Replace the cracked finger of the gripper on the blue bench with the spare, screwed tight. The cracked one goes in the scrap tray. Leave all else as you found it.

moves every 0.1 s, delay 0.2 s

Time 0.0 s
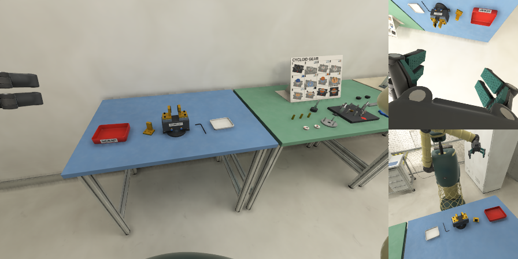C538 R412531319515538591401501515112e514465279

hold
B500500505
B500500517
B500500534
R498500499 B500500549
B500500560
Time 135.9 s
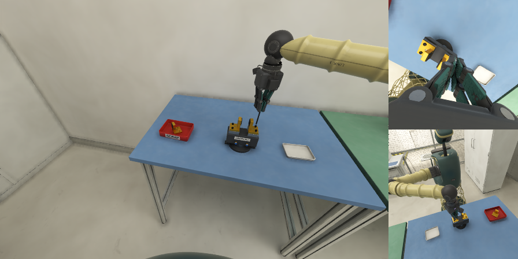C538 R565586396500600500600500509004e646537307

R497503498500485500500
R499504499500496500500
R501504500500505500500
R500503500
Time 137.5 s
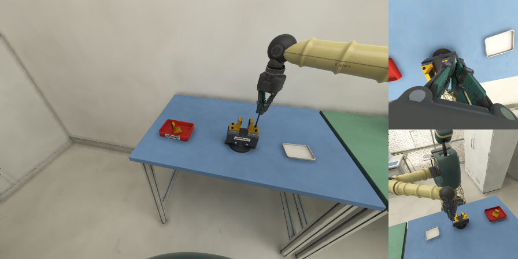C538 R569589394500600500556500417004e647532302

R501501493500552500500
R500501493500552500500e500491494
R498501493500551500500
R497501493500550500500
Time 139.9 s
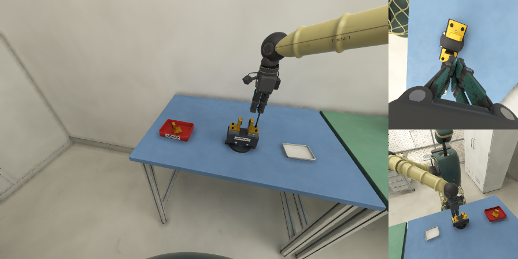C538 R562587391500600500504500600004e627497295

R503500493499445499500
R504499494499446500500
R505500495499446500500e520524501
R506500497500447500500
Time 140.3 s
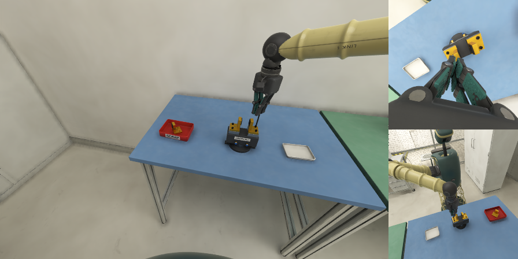C538 R563587389500600500429500570004e635506295

R506501498500447500500
R505500499500447500500
R506500500500448500500
R506500501500449500500
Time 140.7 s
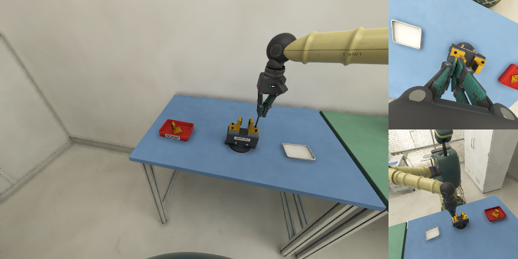C538 R566587388500600500400500498004e642515296

R506500503500449499500
R505500504500449499500
R504500505499449500500e506517506
R503500505499449500500e505517507
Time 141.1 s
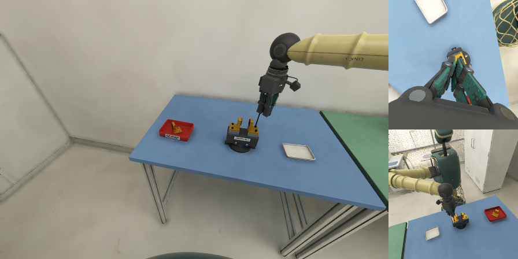C538 R568587389500600501430501429004e646522297

R502500507500449500500
R500500507500448500500
R498500506500449499500
R498500506500449499500
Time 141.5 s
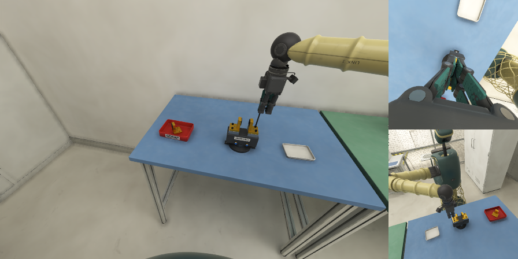C538 R570587391500600500499500400004e647528300

R497499506500449500500
R496500506500449500500
R494500505500449500500e499512508
R493500503500447500500e499512508
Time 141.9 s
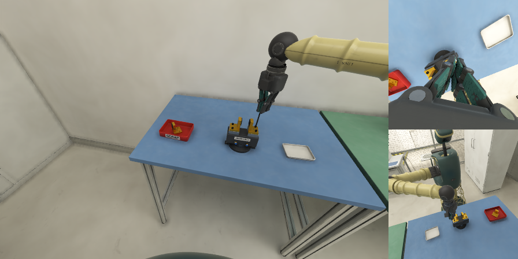C538 R569587394500600500569500427004e647532303

R493500502500447500500e499511508
R493499501500447500500
R493500500500449500500
R495501500500466500500
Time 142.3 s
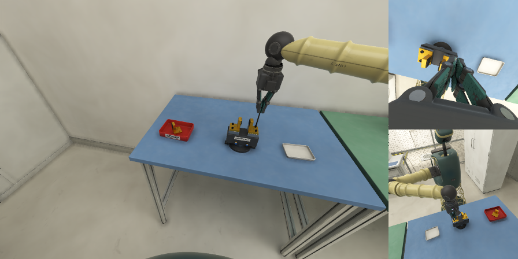C538 R566587395500600500600500498004e646537306

R497502500500485500500
R499504500500499500500
R500505500500506500500
R501503500500506500500
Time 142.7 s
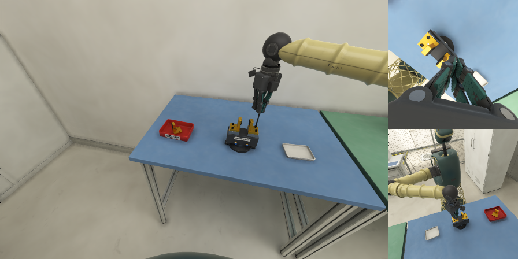C538 R564588395500600500596500528004e646539307

hold
hold
R502501500500522500500
R505501500500544500500
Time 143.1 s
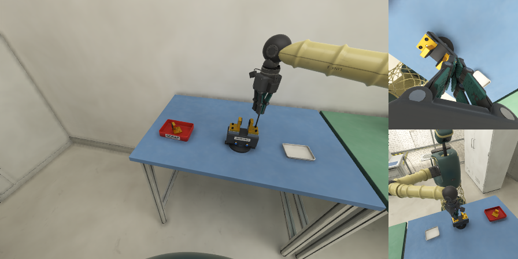C538 R565589395500600500597500523004e646539307

R507501499500553500500
R507501498500553500500e502494494
R506501496500554500500e502494494
R505501495500554500500
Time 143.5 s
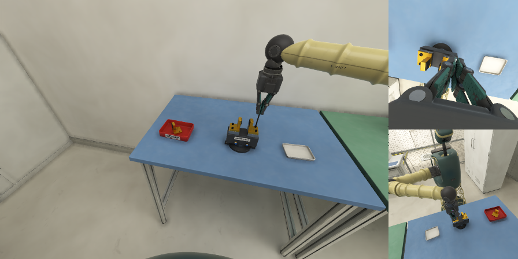C538 R568589395500600500589500454004e647535305

R504501494500552500500
R502501493499552500500
R501501493499551500500
R499501493499550500500
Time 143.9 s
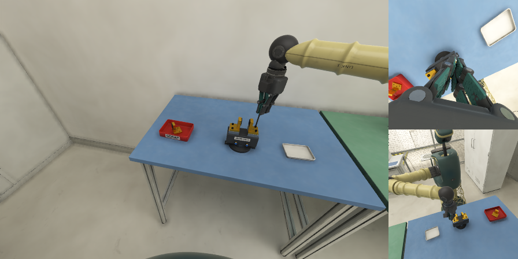C538 R570589393500600501528501404004e648531301

R498501493500551500500
R497501493500551500500e498490495
R496501494499551500500e497490496
R495501495499551500500e495488497
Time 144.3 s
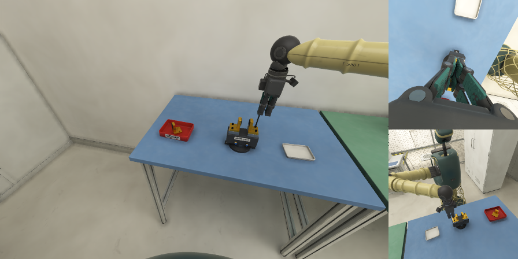C538 R569589390500600501455501411004e647526298

R494501496500551500500
R493501497500551500500
R493501498500551500500
R492501499500551500500
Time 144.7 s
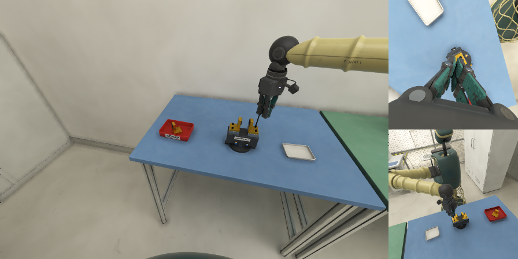C538 R567589388500600501405500467004e645520297

R492501501500552500500
R493501502500552501500e488485501
R493501504500553501500e487485501
R494501505500553501500e485482501
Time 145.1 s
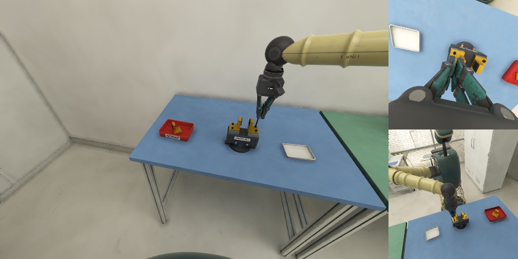C538 R564589388500600500410500543004e639512296

R495501506500554500500e483480501
R496501506500555500500
R497501507500555500500
R499501507500556500500
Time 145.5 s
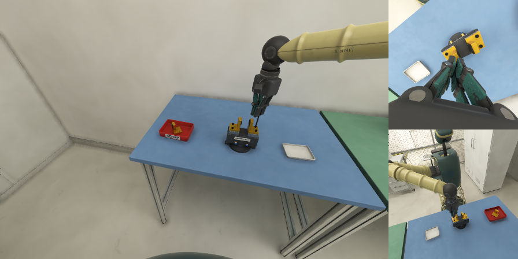C538 R562589390500600500469500595004e632504297

R500499506500547500500
R500496503501525499500
R500493500500497499500
R499493496500469500500
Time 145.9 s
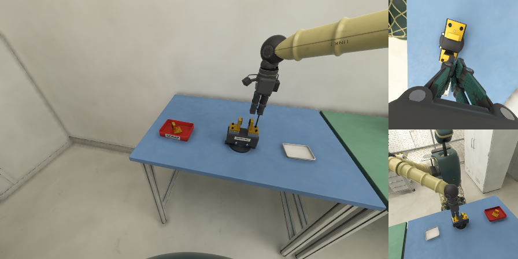C538 R562589392500600500532500595004e625496296

R500498493500451500500
R501501492500445500500e523524501
R502500493500445500500e522525501
R503500494500445500500e520523501
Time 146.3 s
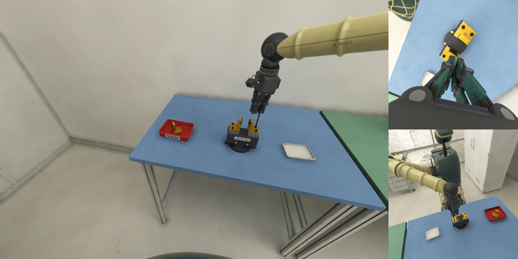C538 R562587390500600500471500596004e632503296

R505500495500446500500e517521501
R506500496499446499500e515520501
R506500497499446499500
R506500498500448500500
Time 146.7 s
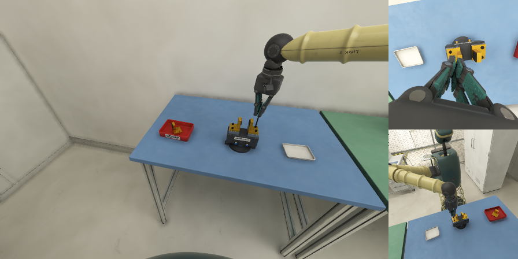C538 R564587388500600500410500544004e640512296

R506500499500449500500
R506500501500448500500
R506500503499449500500
R505500504500449500500
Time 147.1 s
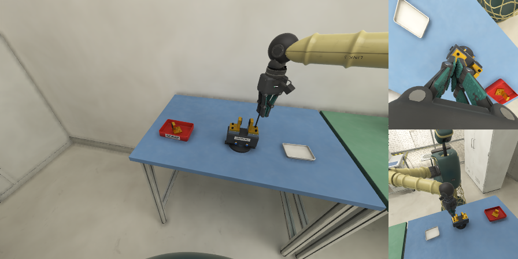C538 R567587388500600500405500467004e644520296

R504500504500449500500
R504500505500449499500e505516506
R502500506500449499500
R501500507500449500500
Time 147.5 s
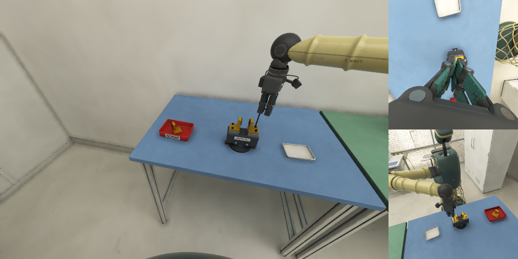C538 R569587390500600500454500411004e647526298

R499499507500449500500
R498500506500448500500
R497500507500448500500
R496500506500449499500
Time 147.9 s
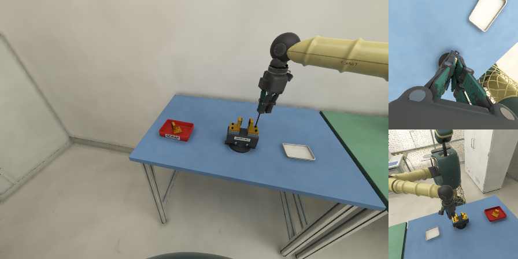C538 R569587393500600500529500404004e647531301

R495500505500449499500
R493500504500448500500e499513509
R493500503500447500500
R494500502500447500500
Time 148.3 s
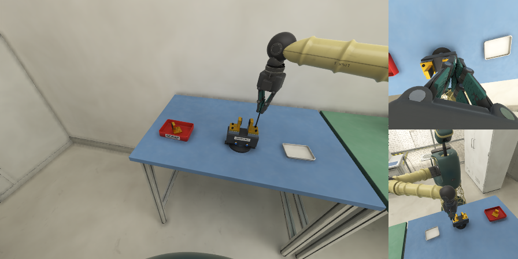C538 R567587395500600500588500453004e647535305

R493499500500447500500
R493500499500458500500
R496502499500478500500
R499503500500495500500
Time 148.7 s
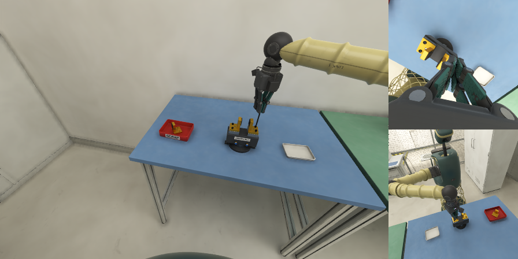C538 R565587395500600500597500524004e646539307

R500504500500504500500
R500504500500506500500
hold
hold
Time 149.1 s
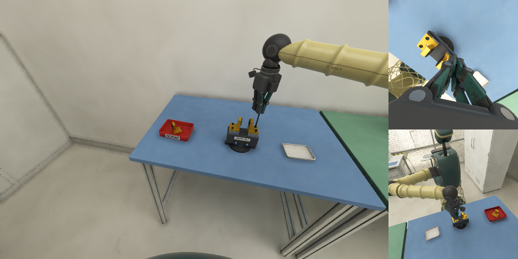C538 R565589395500600500597500524004e646539307

R503501500500523500500
R506501500500545500500
R507501499500553500500e502495495
R507501498500553500500
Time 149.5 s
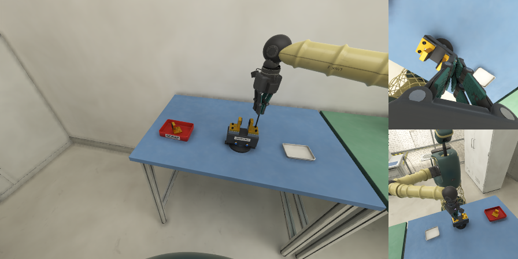C538 R566589395500600501600500491004e647537306

R506501496499553500500
R505501495500552500500
R503501494500551500500
R502501494500550500500
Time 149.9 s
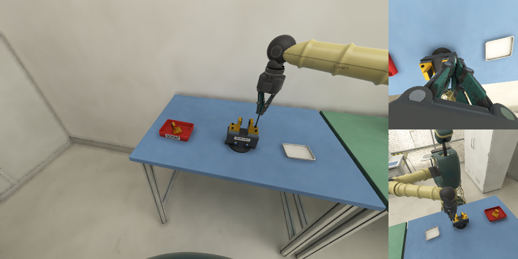C538 R569589394500600500564501423004e648534303

R501501493499551500500
R500501493499551500500e500492494
R499501493500551500500e500492494
R497501493500551500500e498490495
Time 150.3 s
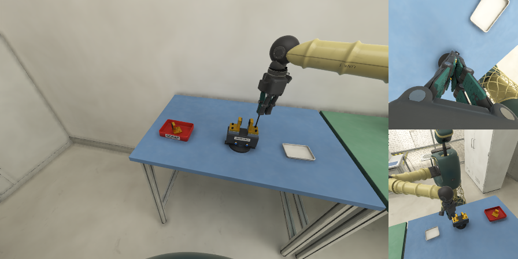C538 R570589391500600500493500400004e648530300

R496501494500551500500
R495501495499551500500
R494501496499551500500
R493501496500551500500
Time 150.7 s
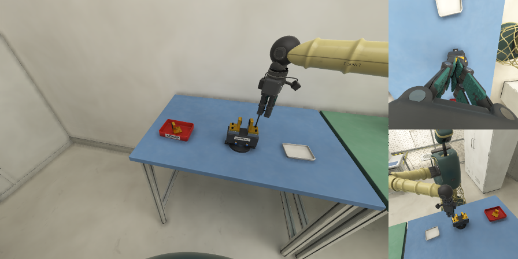C538 R569589389500600500426500433004e647525297

R493501498500551500500
R492501499500551500500e491486500
R492501501500551500500
R492501502500552501500
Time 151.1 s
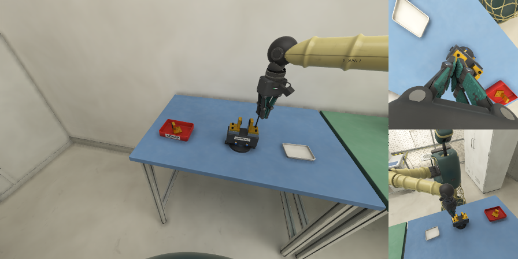C538 R566589387500600500400500504004e643518297

R493501503500553501500
R494501505500553500500
R494501506500554500500
R496501507500555500500e484482501
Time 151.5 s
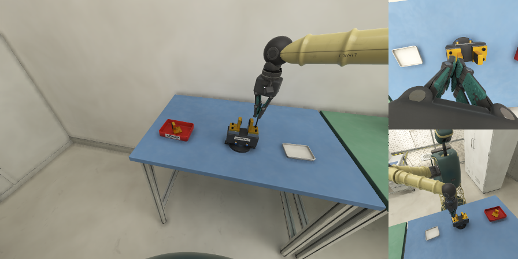C538 R563589389500600500432500574004e637509297

R497501507500555500500
R499501507500556500500
R500499506501549500500
R500496503501527500500
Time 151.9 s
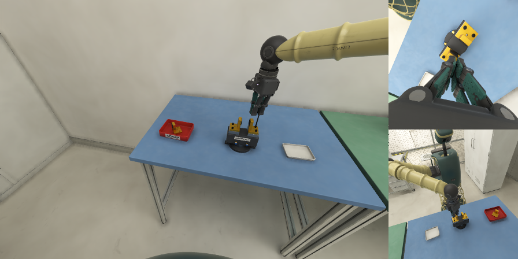C538 R562589392500600500509500600004e629501297

R500493500500500500500
R499494496500472499500
R499498494500452499500
R501500493500445500500
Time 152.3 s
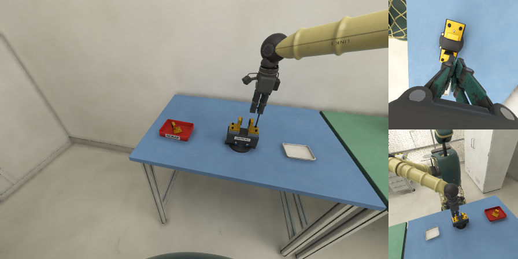C538 R562587392500600500514500599004e628499296

R503500493499444500500e522525501
R504500493499445500500
R504500494500446500500
R505500496500447500500
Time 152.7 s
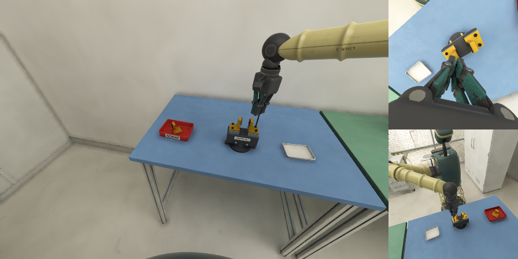C538 R563587389500600500436500577004e637509296

R506500497500447500500
R506500499500447500500
R507500499499448499500
R506500501500449499500
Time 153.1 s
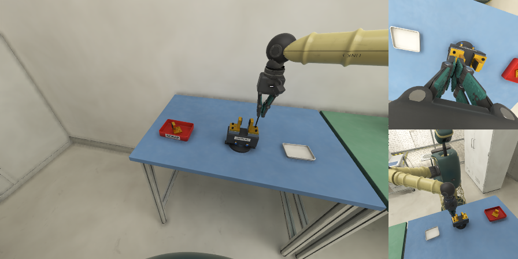C538 R565587388500600500400500508004e643517296

R505500502500449500500e510519503
R506500503500449500500
R506501505499448500500
R504500506500449500500
